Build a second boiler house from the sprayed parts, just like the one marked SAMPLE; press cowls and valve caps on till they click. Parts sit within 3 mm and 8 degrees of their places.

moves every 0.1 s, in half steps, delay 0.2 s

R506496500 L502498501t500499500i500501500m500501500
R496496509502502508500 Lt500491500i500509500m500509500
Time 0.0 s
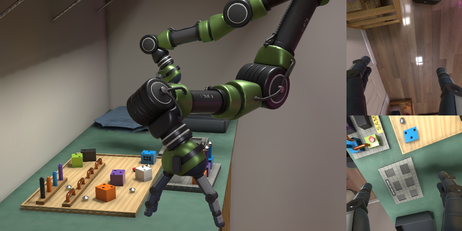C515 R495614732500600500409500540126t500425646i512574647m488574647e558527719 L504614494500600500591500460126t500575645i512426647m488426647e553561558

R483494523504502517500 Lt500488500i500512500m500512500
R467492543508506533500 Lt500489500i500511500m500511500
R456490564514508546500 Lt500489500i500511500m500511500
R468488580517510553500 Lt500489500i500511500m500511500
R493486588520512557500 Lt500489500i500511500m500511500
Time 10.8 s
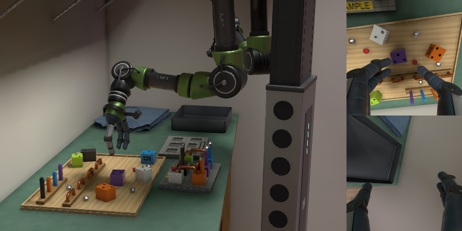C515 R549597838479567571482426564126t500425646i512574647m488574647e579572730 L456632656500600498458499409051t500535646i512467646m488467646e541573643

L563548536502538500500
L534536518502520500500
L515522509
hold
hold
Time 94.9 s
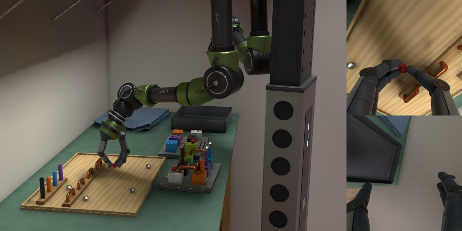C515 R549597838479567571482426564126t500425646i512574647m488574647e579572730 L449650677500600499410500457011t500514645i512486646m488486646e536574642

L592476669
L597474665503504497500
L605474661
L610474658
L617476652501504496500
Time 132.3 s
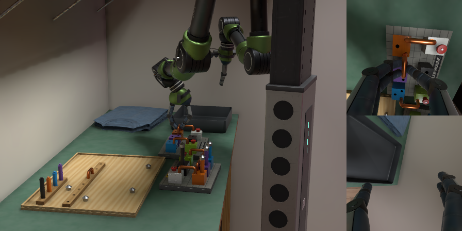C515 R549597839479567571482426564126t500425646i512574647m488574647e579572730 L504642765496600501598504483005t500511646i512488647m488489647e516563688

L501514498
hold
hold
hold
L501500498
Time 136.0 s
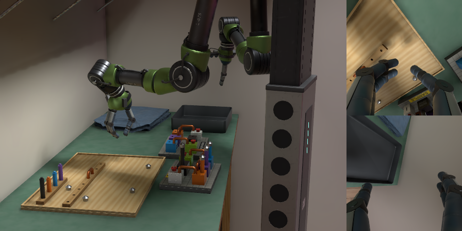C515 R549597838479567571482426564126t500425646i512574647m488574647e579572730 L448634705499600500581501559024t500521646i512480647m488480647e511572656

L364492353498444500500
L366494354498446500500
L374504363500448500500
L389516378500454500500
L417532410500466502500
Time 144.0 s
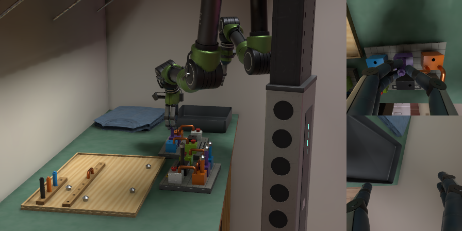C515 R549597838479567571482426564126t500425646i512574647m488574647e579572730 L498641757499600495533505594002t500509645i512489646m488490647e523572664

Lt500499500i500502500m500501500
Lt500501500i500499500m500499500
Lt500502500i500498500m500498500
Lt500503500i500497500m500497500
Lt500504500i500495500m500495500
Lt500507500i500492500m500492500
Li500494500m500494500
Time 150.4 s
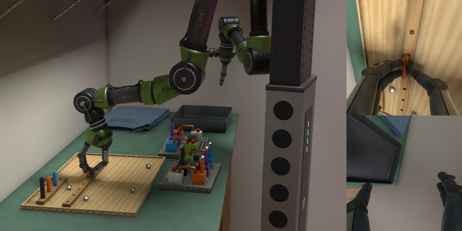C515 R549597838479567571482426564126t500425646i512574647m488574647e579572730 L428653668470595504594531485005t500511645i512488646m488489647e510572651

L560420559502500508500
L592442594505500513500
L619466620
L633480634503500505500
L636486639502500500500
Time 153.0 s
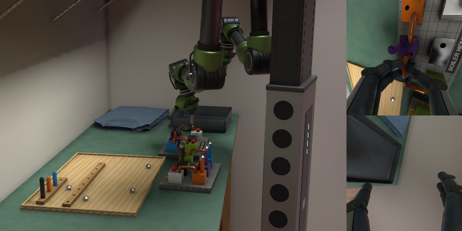C515 R549597838479567571482426564126t500425646i512574647m488574647e579572730 L502642746464593506592537485005t500511645i512488646m488489647e526573662

L501514498
L501516498
L501516498
L501514498
hold
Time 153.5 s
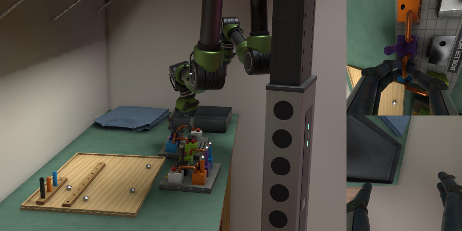C515 R549597838479567571482426564126t500425646i512574647m488574647e579572730 L502644746463593508591537480005t500511645i512488646m488489647e526573662

hold
L501502498
hold
hold
hold
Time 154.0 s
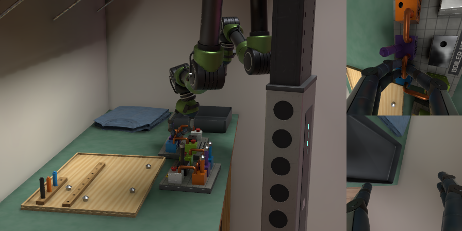C515 R549597838479567571482426564126t500425646i512574647m488574647e579572730 L502646746463593508591537480005t500511645i512488646m488489647e526573662

Lt500496498i500504498m500505498
Lt500501500i500501500m500501500
Lt500502500i500498500m500499500
Lt500503500i500497500m500497500
Lt500503500i500496500m500496500
Lt500503500i500496500m500496500
Lt500503500i500499500m500496500
hold
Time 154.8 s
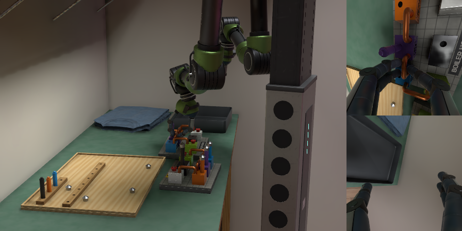C515 R549597838479567571482426564126t500425646i512574647m488574647e579572730 L502646746463593508591537480011t500514645i512485646m488487647e526573662

L501488498i500500501m500499499
L501472498i500499500
L494448491500496498500
L480424478500490498500
L450422451499474494500t500504500i500497500m500496500
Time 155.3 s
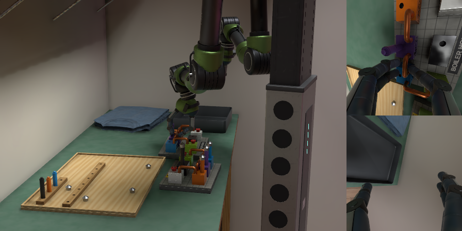C515 R549597838479567571482426564126t500425646i512574647m488574647e579572730 L502645746463593508591537480017t500517645i512484647m488484647e526573662

L417438418500458492500i500497500
L388462390499442488500
L373482371500432485500
L365492365500428485500
L362498362503426487500
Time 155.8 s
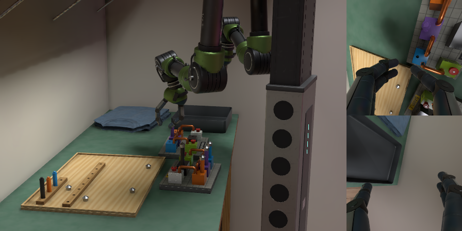C515 R549597839479567571482426564126t500425646i512574647m488574647e579572730 L491633736467594501594533497023t500521645i512481646m488480646e526573656

L362500362503426487500
L361500360505426488500
L361500360505428488500
L361500360508428490500
L361502358508426490500
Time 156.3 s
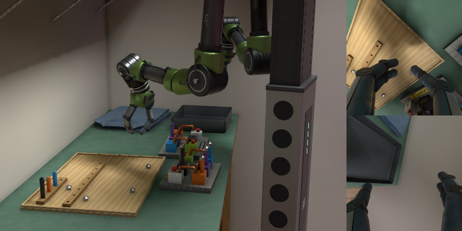C515 R549597838479567571482426564126t500425646i512574647m488574647e579572730 L465632710480597490588523543024t500521645i512480646m488480646e525574650

L359502358510426491500
L359500358511426493500
L359500358511426495500
L360500356511426495500
L360500356514426497500
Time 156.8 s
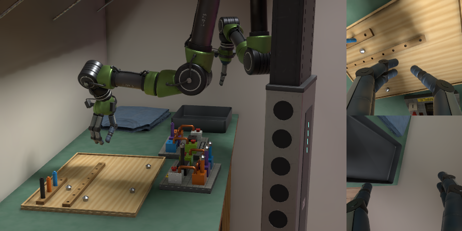C515 R549597838479567571482426564126t500425646i512574647m488574647e579572730 L436632681494599490555511583024t500521645i512480646m488480646e515573651

L366506363514430497500
L377518372512436499500
L402532397508448500500
L432544428506464500500
L463542460502478501500
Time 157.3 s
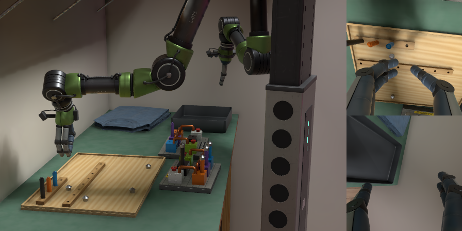C515 R549597838479567571482426564126t500425646i512574647m488574647e579572730 L412634657500600497515503599024t500521645i512480646m488480646e495568645

L483528482
hold
hold
hold
hold
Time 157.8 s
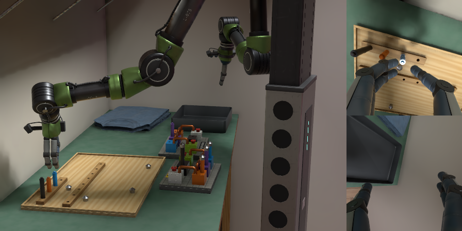C515 R549597838479567571482426564126t500425646i512574647m488574647e579572730 L403640648500600500499500600024t500521645i512480646m488480646e487564641

L502514500
L501528498500500498500
L500540498
L500542498
L500536500
L502528500
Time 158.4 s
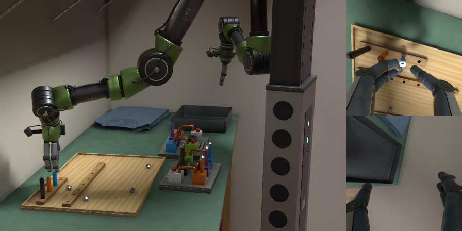C515 R549597838479567571482426564126t500425646i512574647m488574647e579572730 L403644648501600500499500600024t500521645i512480646m488480646e485563641

hold
hold
hold
hold
Lt500496500i500504500m500504500
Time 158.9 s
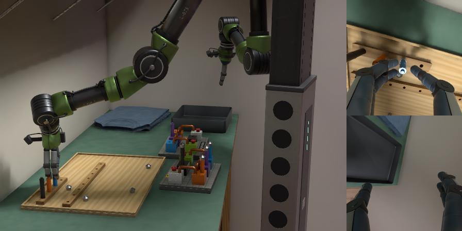C515 R549597838479567571482426564126t500425646i512574647m488574647e579572730 L403649647501600500499500600024t500521645i512480646m488480646e482561640

Lt500495500i500505500m500505500
hold
Lt500495500i500505500m500505500
Lt500495500i500505500m500505500
Lt500495500i500505500m500505500
Lt500495500i500505500m500505500
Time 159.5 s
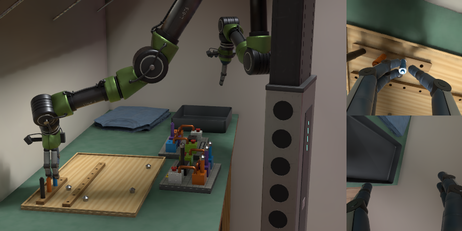C515 R549597838479567571482426564126t500425646i512574647m488574647e579572730 L403649647501600500498500600014t500516645i512485646m488485647e482561640

Lt500495500i500505500m500505500
Lt500501500i500505500m500500499
Lt500498499i500501499m500502499
Lt500494497i500503498m500505498
Lt500490496i500504498m500507498
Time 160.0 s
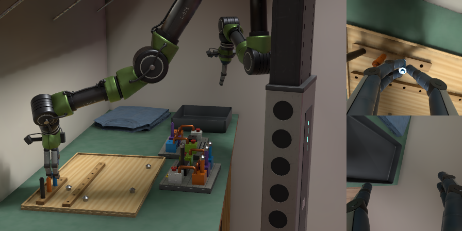C515 R549597838479567571482426564126t500425646i512574647m488574647e579572730 L403649647501600500498500600005t500511646i512490647m488489647e482561640

L502496501t500493497i500504498m500505498
L502482501m500505498
L504462501t500495498m500506498
L510432506
L521414517
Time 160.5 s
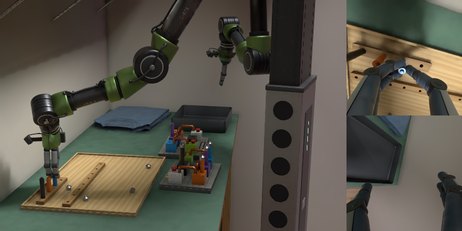C515 R549597838479567571482426564126t500425646i512574647m488574647e579572730 L403649648501600500498500600003t500510645i512491646m488489647e482561640

L552420551
L585440584t500494497i500504498m500507497
L615464611498500500500t500493497i500505498m500508497
L630480624
L636490629
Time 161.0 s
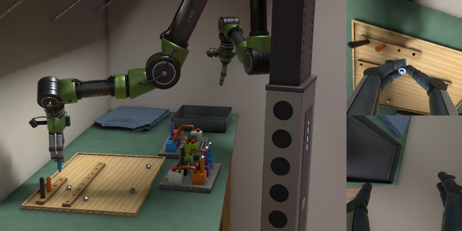C515 R549597838479567572482426564126t500425646i512574647m488574647e579572730 L408636653501600500498500600003t500510645i512492646m488489647e494567643

L636492631
L636494631498500499500
L636492629
L636492629
L636492629500500500500
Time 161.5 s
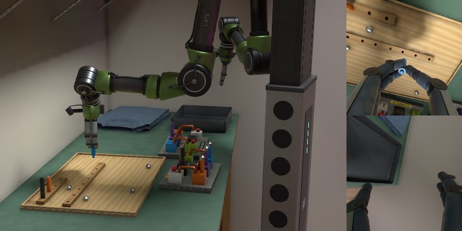C515 R549597838479567571482426564126t500425646i512574647m488574647e579572730 L433633678500600498498502600002t500510645i512492646m488489647e519573648

L636492629
L636494629500500500500
L634494631
L634494631500500500500
L634494631
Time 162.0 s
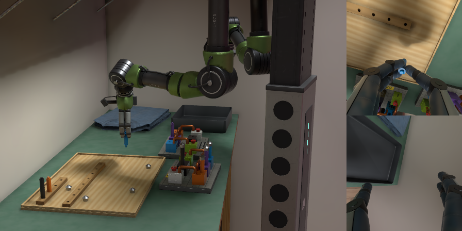C515 R549597838479567571482426564126t500425646i512574647m488574647e579572730 L459632703500600496498504600002t500510645i512492646m488489647e533574644

L634496629
L623506619500500500500
L609516606
L582530578
L554538550
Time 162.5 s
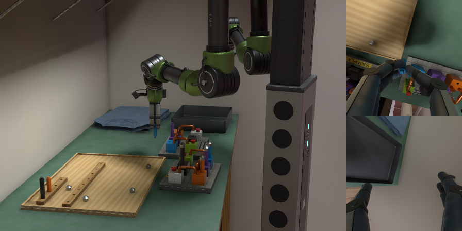C515 R549597838479567571482426564126t500425646i512574647m488574647e579572730 L484631728500600494498506600002t500510645i512492646m488489647e533574642

L527530526
L513518509
hold
L502502500
hold
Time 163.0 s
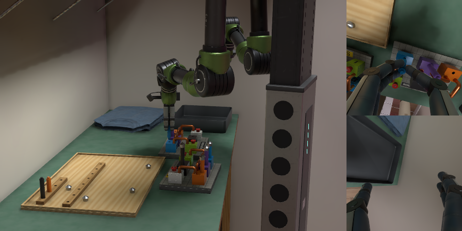C515 R549597838479567571482426564126t500425646i512574647m488574647e579572730 L495637739500600494498506600002t500510645i512492646m488489647e530574645

hold
L502502500500500498500
L501504498499500494500
L501508498
L500510498
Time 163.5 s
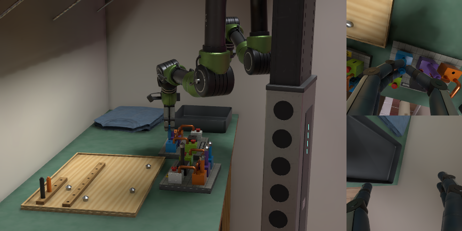C515 R549597838479567571482426564126t500425646i512574647m488574647e579572730 L495637739500600495498505600002t500510645i512492646m488489647e530574646

L500512498
L500516498m500509496
L501518498
L501516498
L502510500
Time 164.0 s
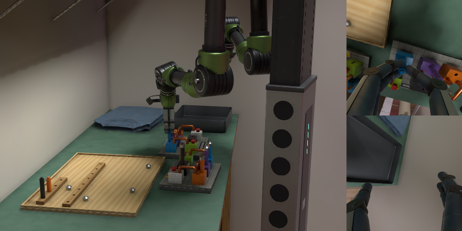C515 R549597838479567571482426564126t500425646i512574647m488574647e579572730 L495640739503600494498506600002t500510645i512492646m488489646e529574647

hold
hold
hold
hold
hold
L501502498
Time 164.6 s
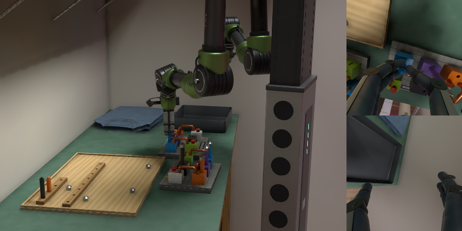C515 R549597838479567571482426564126t500425646i512574647m488574647e579572730 L495642739503600494498506600002t500510645i512492646m488490646e529574647

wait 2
Lt500495498i500503499m500506498
Lt500498499i500501499m500502499
Lt500501500i500499500m500499500
Lt500502500i500498500m500498500
Lt500503500i500497500m500497500
Lt500504500i500495500m500496500
L501500498t500506500i500491501m500493500
Lm500495500
Lm500497500
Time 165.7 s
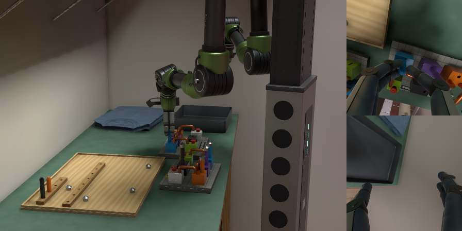C515 R549597838479567571482426564126t500425646i512574647m488574647e579572730 L495642739503600494498506600010t500514645i512488646m488486646e529574647

Lt500502500i500499500
L501496498t500501501
L501482498
L499464494
L482444478500498500500
L462432456500492502500t500502500i500498500m500498500
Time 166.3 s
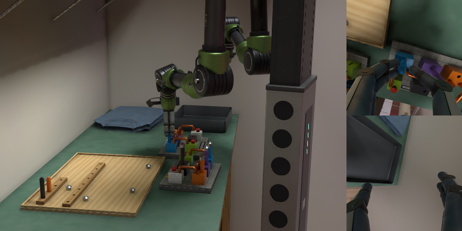C515 R549597838479567571482426564126t500425646i512574647m488574647e579572730 L495642739503600494498506600020t500519645i512482646m488482646e529574647

L430444421500486502500
L404462390502478501500
L384482368502474501500
L375494358502472501500
L373500355500472502500
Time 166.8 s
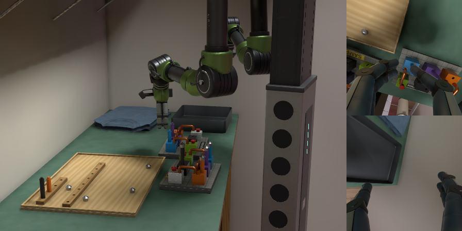C515 R549597838479567571482426564126t500425646i512574647m488574647e579572730 L488632732502600495494506600023t500520646i512481646m488480646e532574642

L373504355500472502500
L371504355500472502500
L370506353500472502500
L370506353499472504500
L368506354499472504500
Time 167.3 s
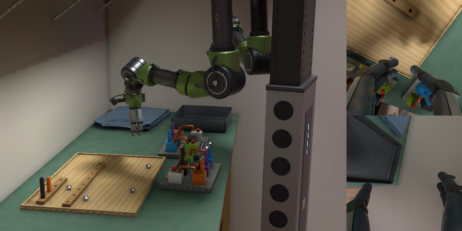C515 R549597838479567571482426564126t500425646i512574647m488574647e579572730 L462631702503600498474503597024t500521646i512480647m488480646e538573641

L370506351499472504500
L368504352499472504500
L370504351500472502500
L368504352499472502500
L370504353499472502500
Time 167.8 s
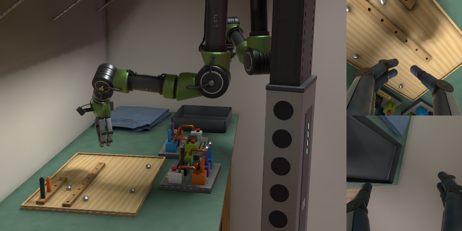C515 R549597838479567571482426564126t500425646i512574647m488574647e579572730 L436632675502600499457502590024t500521646i512480647m488480646e528574647

L371504355499472504500
L379514364499474504500
L395526380501478504500
L424538412500484502500
L453544444499490502500
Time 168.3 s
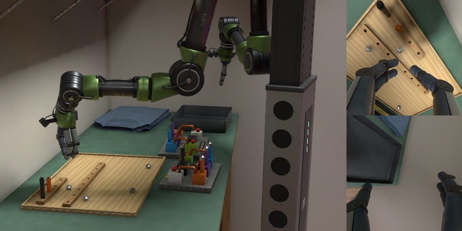C515 R549597838479567571482426564126t500425646i512574647m488574647e579572730 L411634647501600500441500581024t500521646i512480647m488480646e507571644

L476534471
hold
hold
hold
hold
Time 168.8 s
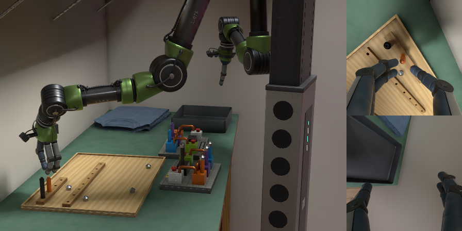C515 R549597838479567571482426564126t500425646i512574647m488574647e579572730 L401641635500600500435500576024t500521646i512480647m488480646e495567639

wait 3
L500498502
hold
hold
L502498501
hold
hold
L503512497502498500500
L505526495
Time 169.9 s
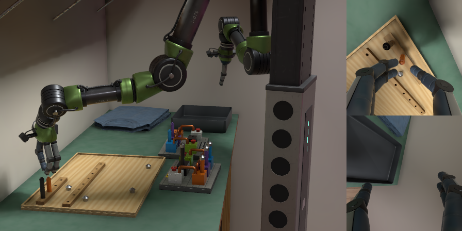C515 R549597838479567571482426564126t500425646i512574647m488574647e579572730 L400641636500600500435500576024t500521646i512480647m488480646e495567639

L505538495
L503540497
L502536500
L502526500
L502516501
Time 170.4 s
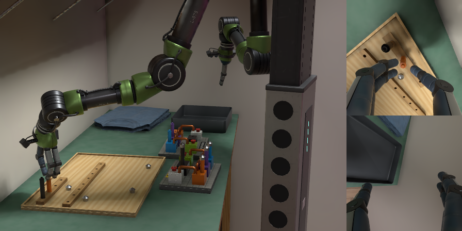C515 R549597838479567571482426564126t500425646i512574647m488574647e579572730 L401646635500600501434500575024t500521646i512480647m488480646e494567639

hold
hold
hold
L502498500
hold
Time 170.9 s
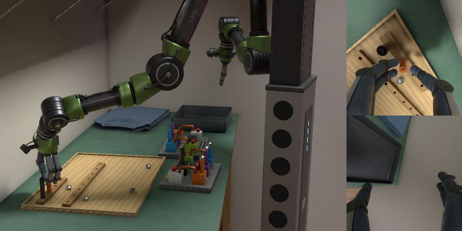C515 R549597838479567571482426564126t500425646i512574647m488574647e579572730 L401649635500600501434500575024t500521646i512480647m488480646e493566639

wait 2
Lt500497499i500501500m500501500
L500498498t500494498i500504499m500504499
Lt500495500i500505500m500505500
Lt500496500
Lt500497501i500504501m500504501
Lt500496500i500504500m500504500
Lt500496500i500505500m500505500
Lt500495500i500506500m500505500
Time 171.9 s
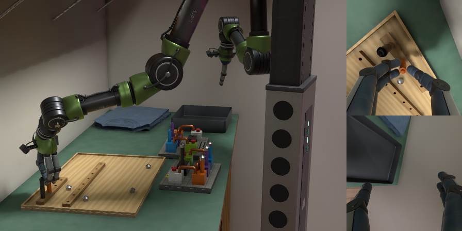C515 R549597838479567571482426564126t500425646i512574647m488574647e579572730 L401649635500600501434500575013t500515645i512485647m488485647e492566638

Lt500496500i500505500m500505500
Lt500501500i500505500m500500499
Lt500498499i500502499m500503499
Lt500494497i500503498m500505498
Lt500491496i500504497m500507498
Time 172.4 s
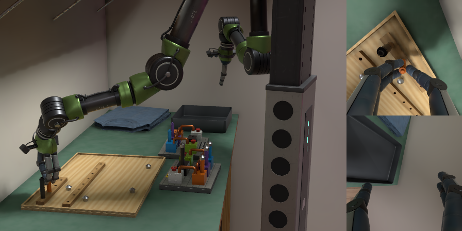C515 R549597838479567571482426564126t500425646i512574647m488574647e579572730 L401649635500600501434500575005t500512646i512491647m488488647e492566638

L502496501t500493497i500504498m500505498
L502480501
L502460501
L508430508m500506498
L518408520500504500500
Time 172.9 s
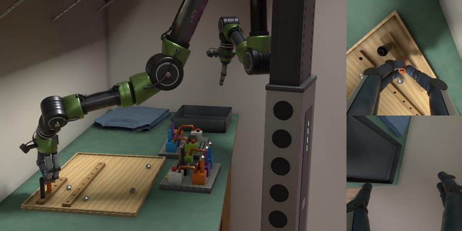C515 R549597838479567571482426564126t500425646i512574647m488574647e579572730 L401649635500600501434500575003t500510645i512492646m488489647e493566639

L540404554500510498500t500494498
L568412590500516498500t500493498i500504499m500507498
L591438623498522499500t500492497i500505498m500507497
L606462642498524499500m500508497
L612482651498526499500
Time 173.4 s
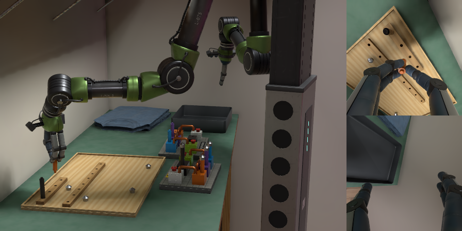C515 R549597838479567572482426564126t500425646i512574647m488574647e579572730 L407632643500600500438500579003t500510645i512491646m488489647e501569642

L613490653500528498500
L613492653500528498500
L613494653500528498500
L613494655501528498500
L613494655501528498500
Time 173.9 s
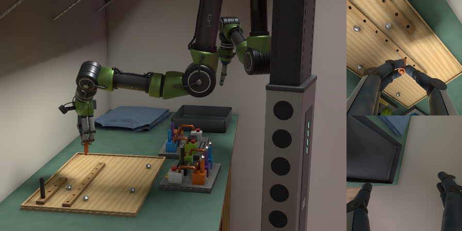C515 R549597838479567571482426564126t500425646i512574647m488574647e579572730 L425629670500600498452502588002t500509645i512492646m488489647e519573647

L613492655502528500500
L613492653500528500500
L613492653500528500500
L613494653500528498500
L613494655501528498500
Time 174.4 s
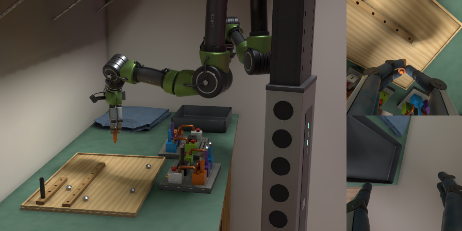C515 R549597838479567571482426564126t500425646i512574647m488574647e579572730 L448627702500600497470503595002t500509645i512492646m488489647e529574647

L614492657501528498500
L614494657502528500500
L613494655500528500500
L613494655500528500500
L613494655500528498500
